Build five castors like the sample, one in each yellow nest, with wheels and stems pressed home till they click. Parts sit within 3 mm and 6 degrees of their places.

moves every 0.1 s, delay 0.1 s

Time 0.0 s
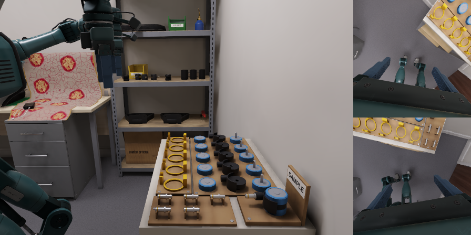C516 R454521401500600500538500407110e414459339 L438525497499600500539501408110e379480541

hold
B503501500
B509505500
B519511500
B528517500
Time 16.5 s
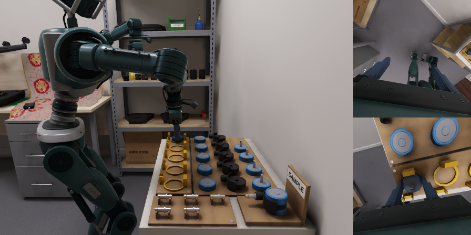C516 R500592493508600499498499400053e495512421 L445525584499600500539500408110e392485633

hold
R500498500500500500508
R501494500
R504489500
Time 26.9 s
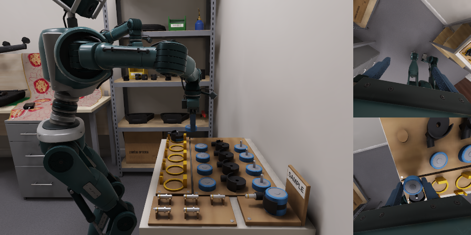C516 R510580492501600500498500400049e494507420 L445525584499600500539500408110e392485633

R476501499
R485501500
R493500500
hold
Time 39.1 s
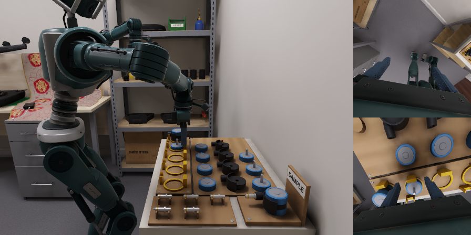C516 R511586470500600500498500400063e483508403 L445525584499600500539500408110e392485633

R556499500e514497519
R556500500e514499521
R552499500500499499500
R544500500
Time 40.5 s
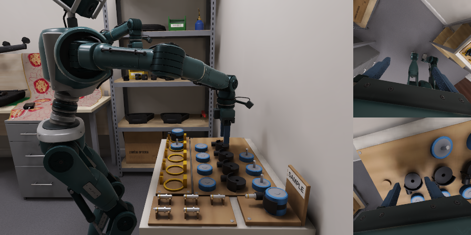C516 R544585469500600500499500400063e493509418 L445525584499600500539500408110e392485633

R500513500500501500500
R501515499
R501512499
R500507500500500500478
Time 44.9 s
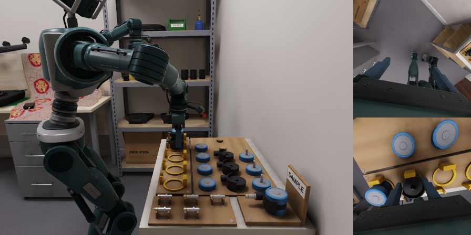C516 R500590470500600499499499400054e482510402 L445525584499600500539500408110e392485633

R501493500
R509490500
R521489500e503494503
R532494500e506493506
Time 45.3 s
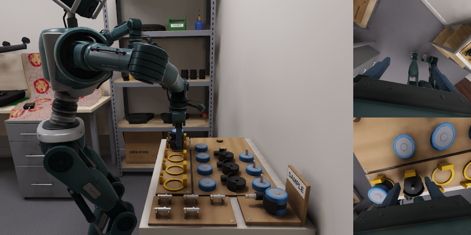C516 R502587470501600499499499400064e482509401 L445525584499600500539500408110e392485633

R538503500500501500500
R537508500
R531508500
R522506500500500499500
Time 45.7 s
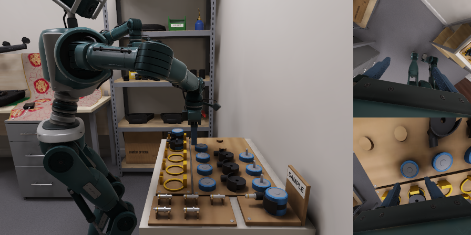C516 R517587470500600499498499400064e485508406 L445525584499600500539500408110e392485633

R514504500
R507502500
hold
R501500500
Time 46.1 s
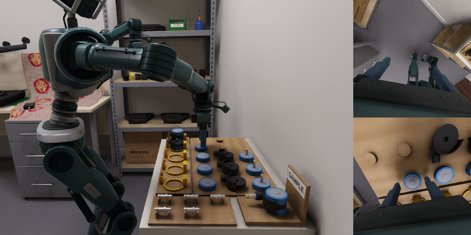C516 R524589470500600499498499400064e487509408 L445525584499600500539500408110e392485633

hold
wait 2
R500505500
R500511500
R500512500
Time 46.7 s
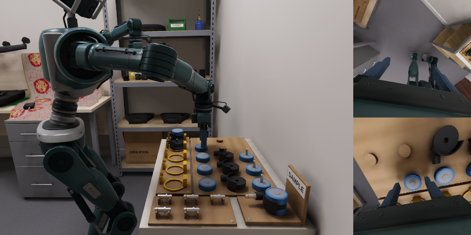C516 R524590470501600499498499400064e487509408 L445525584499600500539500408110e392485633

R501509500500500500473
R500505499
R500502500
R500501500
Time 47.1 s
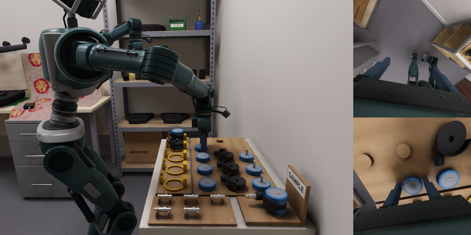C516 R524594470500600499498499400052e488510409 L445525584499600500539500408110e392485633

hold
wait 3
R500494500
R499486500
R494473500
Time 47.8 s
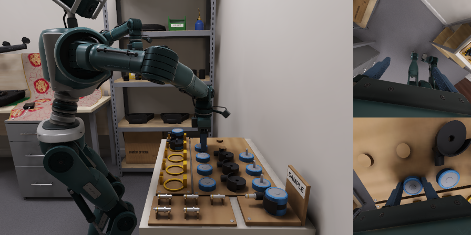C516 R524593470500600499498499400049e488510409 L445525584499600500539500408110e392485633

R486466500
R470474501
R457488501
R457496500e491496488
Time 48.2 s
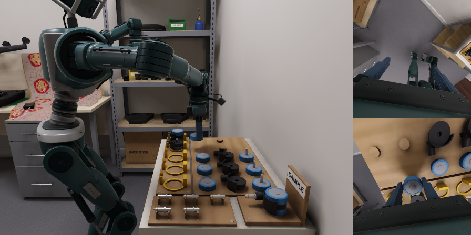C516 R514581470501600499498499400049e483507403 L445525584499600500539500408110e392485633

R465499500
R476500500500500501500
R485501500
hold
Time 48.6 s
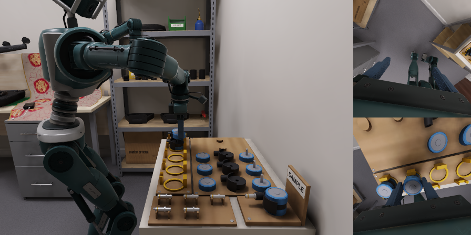C516 R501581470501600499498499400049e481506400 L445525584499600500539500408110e392485633

R498500499
hold
R500500500
hold
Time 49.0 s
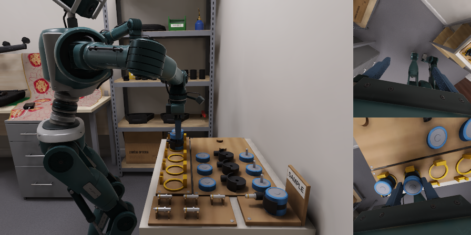C516 R500581470501600499498499400049e480506400 L445525584499600500539500408110e392485633

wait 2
R501502500
R501505501
R500508501
R500510500
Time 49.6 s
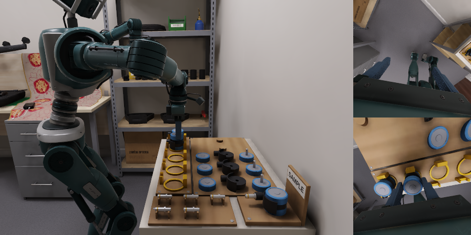C516 R500582471500600499498499400049e481506400 L445525584499600500539500408110e392485633

R500509499
R500507500
hold
hold
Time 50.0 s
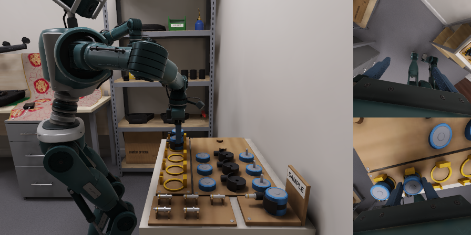C516 R500585470500600499498499400049e481507401 L445525584499600500539500408110e392485633

hold
R500507500
R500511500
R500513500
R500515500
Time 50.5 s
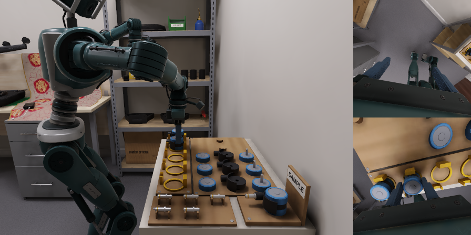C516 R500586470500600499498499400049e482508401 L445525584499600500539500408110e392485633

R500516499
R500514499
R500508499
R500502500
R500498500
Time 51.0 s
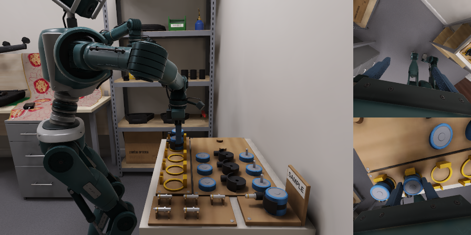C516 R500586471501600499498499400049e482508401 L445525584499600500539500408110e392485633

R500495500
hold
hold
hold
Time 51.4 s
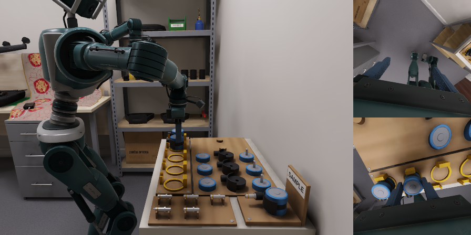C516 R501584470501600499498499400049e481508401 L445525584499600500539500408110e392485633

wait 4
R500503500
R500505500500500500510
R500504500500500500506
hold
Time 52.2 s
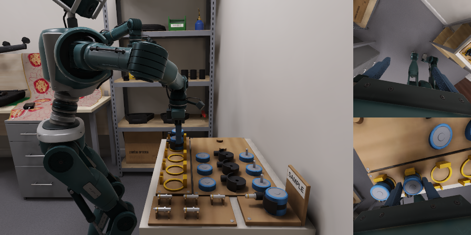C516 R501586470501600499498499400057e481508401 L445525584499600500539500408110e392485633

hold
R500500500500500500509
R502495499
R507490498
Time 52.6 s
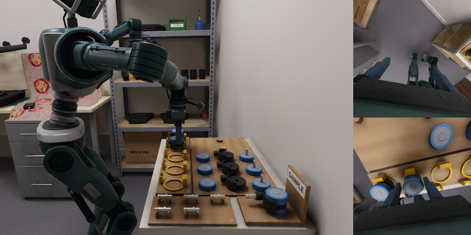C516 R501586470501600499498499400063e481508401 L445525584499600500539500408110e392485633

R520489493
R534492488
R543497484
R547500483
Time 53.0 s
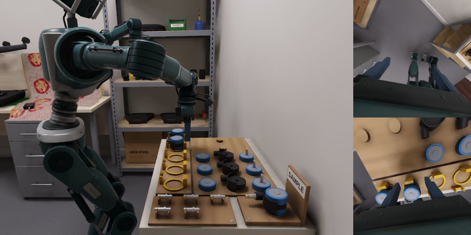C516 R511582466500600499498499400064e481507400 L445525584499600500539500408110e392485633

R549501482e506496506
R549502482500500499500
R549501482
R549502482
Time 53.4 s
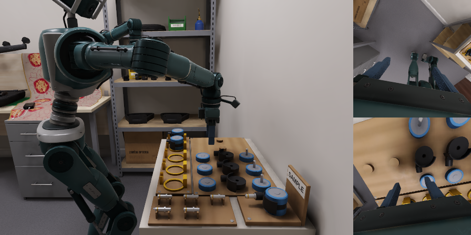C516 R532582458500600499498499400064e483506403 L445525584499600500539500408110e392485633

R548502483
R546502483
R540501485
R531501488
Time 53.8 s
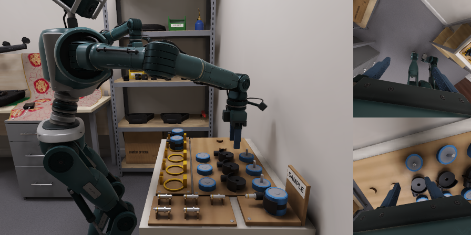C516 R552582450499600500498500400064e489507410 L445525584499600500539500408110e392485633

R521500492500501499500
R513500495
R506500498500500499500
hold
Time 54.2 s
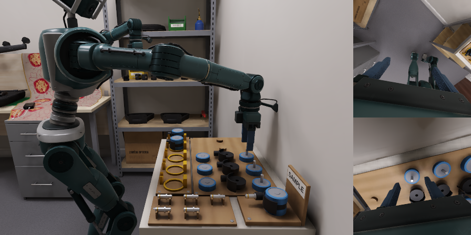C516 R560583447500600500497500400064e492509417 L445525584499600500539500408110e392485633

hold
hold
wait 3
R500506500
R500513500
